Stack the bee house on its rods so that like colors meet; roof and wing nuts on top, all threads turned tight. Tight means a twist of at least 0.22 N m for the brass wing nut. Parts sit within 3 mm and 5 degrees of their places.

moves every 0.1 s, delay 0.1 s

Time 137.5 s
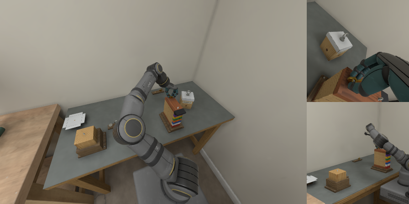C543 R524604378500600499600500497012t512527604i520550605m505554605e477574302

Rt500497500i500504500m499502500
Ri500503500m499502500
hold
R501493501500496500500
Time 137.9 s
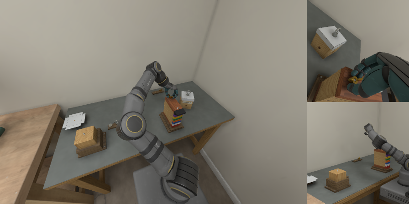C543 R524604378500600499600500494018t512525604i520554605m504557605e477574303

R500480502501488500500m500499499
R500475502501473500500
R499479501500455501500e505472461
R500489500500441500500i500501500m501499500
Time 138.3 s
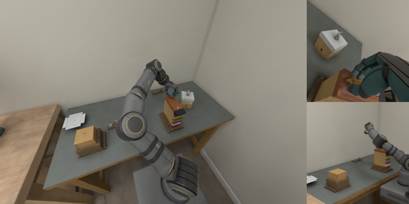C543 R524599378500600500600500509018t512524604i520554605m504556605e478570297

R499496499500432500500
R499499499500429500500t500499500
R500500498500428500500i500501500
R501501498500428500500e576457464
